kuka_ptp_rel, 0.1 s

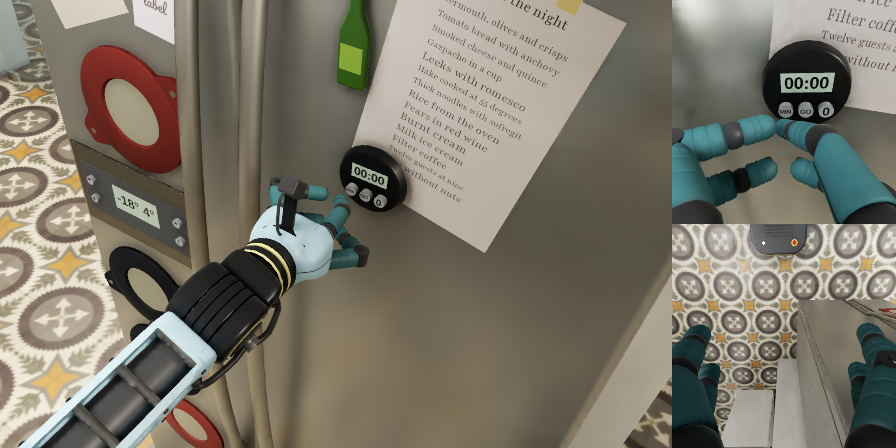R joints 148 -2 -97 54 144 -115 -25, 348 40 1522, 0 0 -100, 0 100 0, 112, tips 19 -66 131, 19 66 131, -19 66 131, -19 -66 131. L joints 53 101 -43 103 -105 18 -69, 579 522 1420, 99 4 -14, 3 -100 -4, 0, tips 1 0 133, 19 -13 105, -19 -12 106, -19 13 106. Torso joints 877. Camera 102 257 1876, 65 36 -67, 52 -85 5

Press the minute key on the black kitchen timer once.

L: PTP_REL {A1 0.00, A2 -1.18, A3 0.49, A4 -0.62, A5 -0.74, A6 0.65, A7 -0.06}
